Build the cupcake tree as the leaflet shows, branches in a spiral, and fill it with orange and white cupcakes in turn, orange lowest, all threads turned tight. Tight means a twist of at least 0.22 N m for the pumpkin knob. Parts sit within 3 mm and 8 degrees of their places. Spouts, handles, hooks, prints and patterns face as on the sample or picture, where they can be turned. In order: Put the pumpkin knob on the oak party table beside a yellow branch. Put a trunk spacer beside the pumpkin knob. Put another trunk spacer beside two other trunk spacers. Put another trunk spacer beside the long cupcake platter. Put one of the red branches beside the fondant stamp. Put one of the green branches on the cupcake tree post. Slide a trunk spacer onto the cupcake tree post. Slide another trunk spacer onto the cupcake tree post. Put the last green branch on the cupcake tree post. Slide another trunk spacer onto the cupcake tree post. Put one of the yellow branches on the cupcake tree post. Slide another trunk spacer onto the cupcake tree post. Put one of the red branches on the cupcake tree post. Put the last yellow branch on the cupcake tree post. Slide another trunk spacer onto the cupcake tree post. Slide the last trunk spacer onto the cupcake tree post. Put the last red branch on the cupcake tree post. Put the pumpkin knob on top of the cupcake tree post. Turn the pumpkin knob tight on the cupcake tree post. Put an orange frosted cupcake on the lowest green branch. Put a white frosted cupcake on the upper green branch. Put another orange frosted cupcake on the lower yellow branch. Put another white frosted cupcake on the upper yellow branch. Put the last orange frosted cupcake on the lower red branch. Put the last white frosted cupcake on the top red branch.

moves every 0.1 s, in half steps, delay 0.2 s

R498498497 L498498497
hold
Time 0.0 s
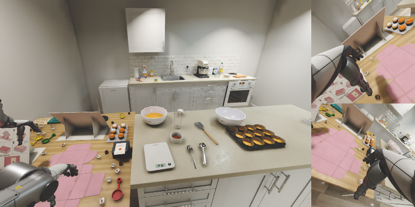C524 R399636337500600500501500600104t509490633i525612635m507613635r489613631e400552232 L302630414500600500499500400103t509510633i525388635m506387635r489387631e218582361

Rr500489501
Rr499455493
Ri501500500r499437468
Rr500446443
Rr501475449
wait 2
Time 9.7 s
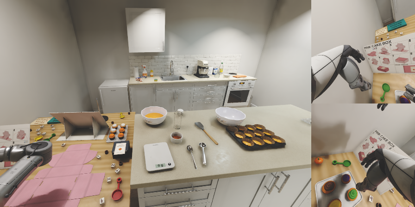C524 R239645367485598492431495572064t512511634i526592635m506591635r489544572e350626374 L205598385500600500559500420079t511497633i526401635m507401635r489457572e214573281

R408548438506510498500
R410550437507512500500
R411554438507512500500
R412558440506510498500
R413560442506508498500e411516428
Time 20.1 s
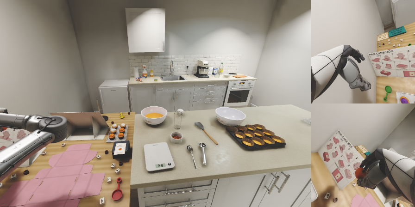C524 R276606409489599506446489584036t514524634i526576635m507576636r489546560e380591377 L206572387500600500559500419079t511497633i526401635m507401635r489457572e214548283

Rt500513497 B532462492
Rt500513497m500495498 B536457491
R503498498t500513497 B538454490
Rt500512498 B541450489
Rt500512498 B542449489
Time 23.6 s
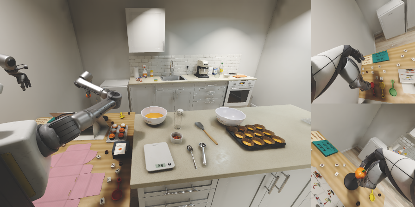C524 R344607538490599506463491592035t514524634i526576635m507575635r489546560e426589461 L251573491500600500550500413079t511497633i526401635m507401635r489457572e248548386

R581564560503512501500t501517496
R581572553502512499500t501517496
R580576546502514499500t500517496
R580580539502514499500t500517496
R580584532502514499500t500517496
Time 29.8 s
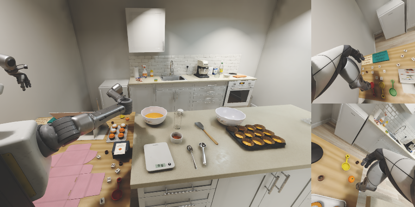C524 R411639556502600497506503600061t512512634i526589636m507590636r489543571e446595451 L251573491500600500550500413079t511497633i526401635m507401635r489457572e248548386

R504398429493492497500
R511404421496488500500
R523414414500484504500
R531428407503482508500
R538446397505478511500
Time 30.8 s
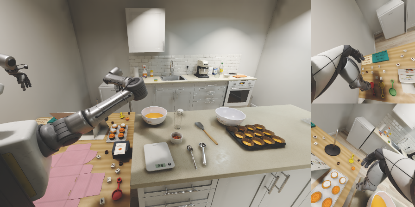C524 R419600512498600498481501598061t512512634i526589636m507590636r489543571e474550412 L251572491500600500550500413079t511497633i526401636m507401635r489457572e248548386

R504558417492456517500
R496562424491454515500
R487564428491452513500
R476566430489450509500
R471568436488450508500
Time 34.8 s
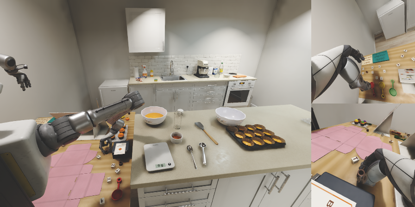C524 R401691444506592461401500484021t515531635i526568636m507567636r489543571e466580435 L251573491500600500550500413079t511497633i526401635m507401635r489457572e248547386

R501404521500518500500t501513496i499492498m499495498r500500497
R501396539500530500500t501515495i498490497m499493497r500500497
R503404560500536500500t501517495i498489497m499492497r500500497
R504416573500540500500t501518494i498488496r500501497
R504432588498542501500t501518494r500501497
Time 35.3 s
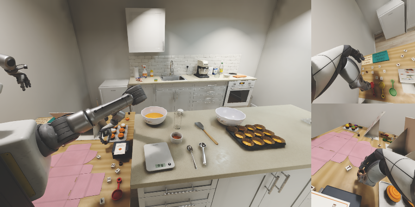C524 R401672450501592461400500497018t516534634i526569636m506567635r489544567e471568427 L251573491500600500550500413079t511497633i526401636m507401635r489457572e247547386

R504450595498544501500t501518494r500501497
R504464599500546500500t501518494r500501497
R504474599502546499500t501518494
R504486599502546499500t501518494r500501498
R504496599503548501500t501518494r500501499
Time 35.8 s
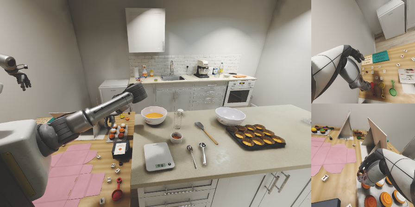C524 R402655477484592464409500541017t516534634i526568636m506567635r489545561e472563423 L251573491500600500550500413079t511497633i526401635m507401635r489457572e248547387

R503504600503548501500t501518494
R503512600502548499500t500518494r500501500e475522535
R503520598502548499500t500518494e470520538
R503524598503548498500t500518494
R502532596503546498500t500518494
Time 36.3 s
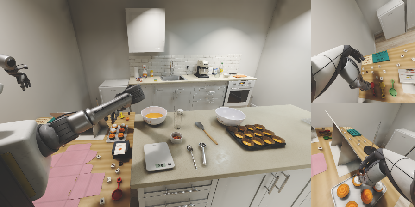C524 R403656506470592474435501576017t516534634i526568635m506567635r489547560e468567430 L251573491500600500550500413079t511497633i526401635m507401635r489457572e248548386

R501540594504546500500t500518494
R503550593504544500500t500518494
R502556592503544498500t500518494
R502564589503542498500t500518494e418534565
R501568583503536498500t500518494e406542565
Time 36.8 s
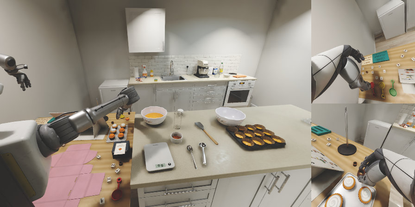C524 R405667533462592488473501596017t516534634i526568635m506567635r489547560e458575441 L251573491500600500550500413079t511497633i526401636m507401635r489457572e248548386

R501564568503528498500t500518494e414552555
R500552552503522498500t500518494
R502532525t500517494
R500512504503504498500t499517494
Rt499517494
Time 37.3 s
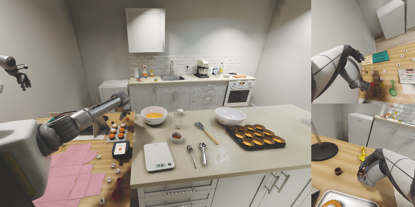C524 R405683553460592499500501600017t516534634i526568635m506567635r489547560e440585455 L251573491500600500550500413079t511497633i526401635m507401635r489457572e247547386

Rt499518495
Rt499518495
Rt499518495
Rt499518494
R497496492t499517495
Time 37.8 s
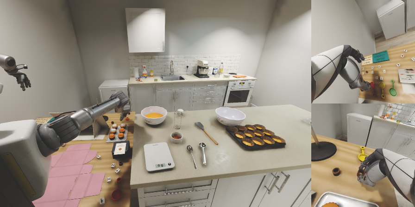C524 R405684553461592500501500600017t516534634i526568635m506567635r489547560e437587456 L251573491500600500550500413079t511497633i526401636m507401635r489457572e247547386

Rt499516495i498490497m501494497
R497494495t499516495
Rt499515495
Rt498515496
R497504495t498515496m499494498
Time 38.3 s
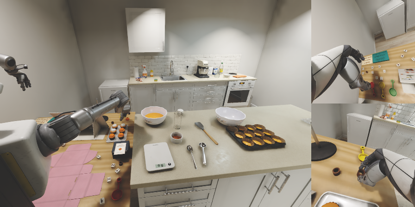C524 R405684553461592501501500600017t516534634i526568635m507567635r489547560e437586456 L251573491500600500550500413079t511497633i526401635m507401635r489457572e247547386

R497518495t499516495
R498528494t499516495
R501530494t498515495i498491497m500495498
R500522496t498514496
Rt498514496
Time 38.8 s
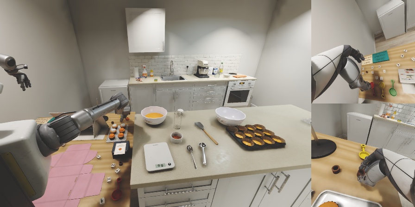C524 R405689553461592500501500600018t516534634i526568635m507567635r489547560e437590456 L251573491500600500550500413079t511497633i526401635m507401635r489457572e247547386

Rt498514496
Rt498515495
Rt498515495
Rt498515495
Rt498516495i498490497m500494498
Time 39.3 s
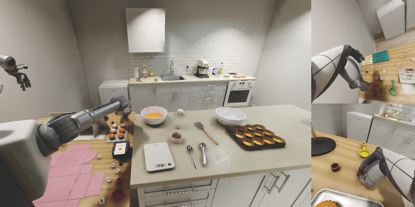C524 R405691553461592500501500600018t516533634i526568635m507567635r489547560e437593456 L251573491500600500550500413079t511497633i526401636m507401635r489457572e247547386

R498494494t498518494i498489496m500494497
Rt498518494m500493497
R497494495t498518494
Rt498518494
Rt498518494
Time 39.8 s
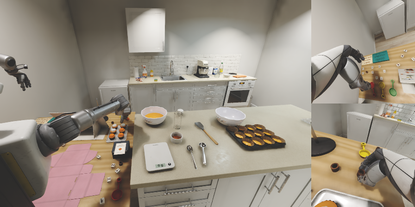C524 R405691553461592501501500600017t516534634i526568635m507567635r489547560e437593456 L251573491500600500550500413079t511497633i526401635m507401635r489457572e247547386

Rt499514496i498492498m499495498 L495498492t501497500i500501500m500502500
Rt499505499i499497499m500498499 L472498478t501493500i500505500m500505500
R498488494t500499500i500501500m500501500 L445498462
R497456492500498500500 L422498448t501494501i500505500m500505500
R496420491500492500500t500499500i500501500m500501500 L413498442i500505500m500505500
R496396486500484500500m500501500 L423498447t500496500i500502500m500502500r500500499
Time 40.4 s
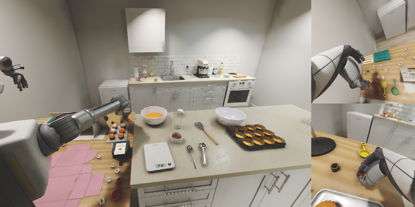C524 R405691553461592500501500600019t516533634i526569635m507567635r489547560e437592456 L247573489500600500550500413072t512492633i526404635m507404635r489457572e242548383

R495384484500474500500t500498500i500503500m500503500e544472476 L445496459t501486499i499506500m500506499r500500497
R490382480500468500500t499493500i500507500m500508500r500499503e535472477 L472498478t500501500i500501500m500501500r501500500
R482384476498464501500t498490500i500510500m500511500r500499505e522474483 Lt499503500i500501500r500500501
R475386468498462501500t498489500i500511500m500512500r500499506e516472485
R470388460498462501500t498489500i500511500m500511500r500499506e511472491
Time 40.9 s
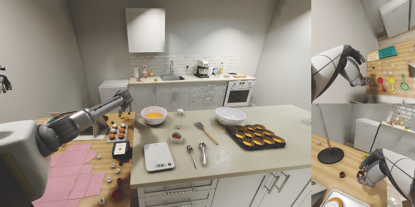C524 R404664550462592494483499599027t515529634i526573635m507571635r489547561e447581450 L227573477500600500550500413053t513481634i525412636m507412635r489457570e230550372

R463392453498460501500t498490500i500510500m500510500r500499505e505474492
R457400447498458501500r500498504e496474498
R452408443498456501500
R450416440498456501500r500499502
R445426433498456501500r500500501
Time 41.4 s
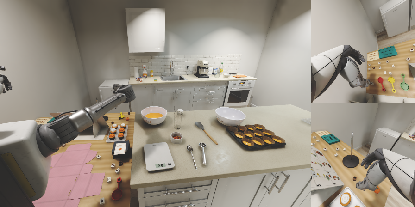C524 R396635540467592481449500586059t512513634i526589635m507588635r489544570e452571446 L227573477500600500550500413061t512488634i526411635m507410635r489457571e230550372

R440430429498454501500
R435440425498454501500
R432448423498454501500
R429456419498452501500e469488518
R428462418498452501500
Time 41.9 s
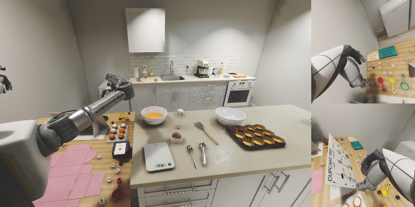C524 R381616522477592469419500558061t512512634i526590635m507589635r489543571e451566445 L227573477500600500550500413061t512488634i526411635m507410635r489457571e230550373

R427470416497452499500
R427478416497452499500
R427484416498452501500
R426492414498452501500e449504528
R425498413498452501500e443502529
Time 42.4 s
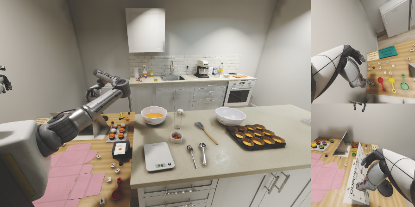C524 R362607500494592462401500517061t512512634i526590635m507589635r489543571e445564449 L227573477500600500550500413061t512488634i526411635m507410635r489457571e230550373

R425502413498452501500
R426508414498452501500
R427514416500452500500
R427518416500452500500e417512530
R429522415498454501500
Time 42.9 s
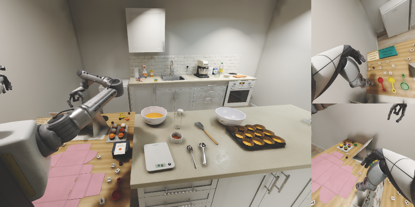C524 R343608478511592463404500472061t512512634i526590635m507589635r489544571e431565456 L227573477500600500550500413061t512488634i526411635m507410635r489457571e230550373

R432526416498454501500
R433532417500454500500
R434538419500456500500e397524516
R434542419500456500500
R436546422500456500500
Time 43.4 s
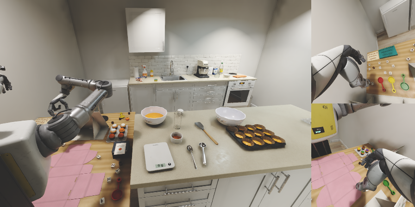C524 R324615457526592471426500433061t512512634i526590635m507589635r489544571e409570463 L227573477500600500550500413061t512488634i526411635m507410635r489457571e230550373

R436550422500456500500
R439554423500456500500e388536489
R441560423500458500500e388538481
R444564427499460503500e389540476
R445568429499460503500
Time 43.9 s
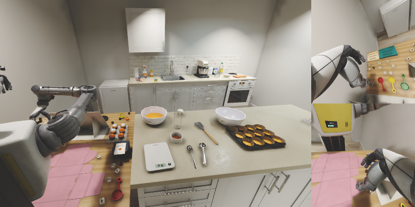C524 R307627438536592483457500410061t512512634i526590635m507589635r489544571e380578464 L227573477500600500550500413061t512488634i526411635m507410635r489457571e230549372

R446572430501460502500
R450576433501462502500
R452580433501462502500
R455584436501464502500e409552435
R457588440501468502500e414550429
